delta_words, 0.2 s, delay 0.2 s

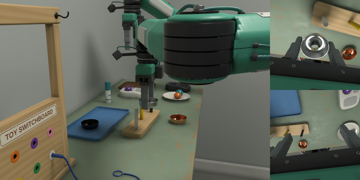R -11 100 1069, 0 100 0, 27 0 96, 110. L 38 242 768, 0 100 0, 27 0 96, 58. Camera 360, 0 26 97, 100 0 0

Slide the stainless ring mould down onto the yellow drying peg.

R away 1 tipaway 0 L left 13 up 11 away 91 tipaway 0 close 4
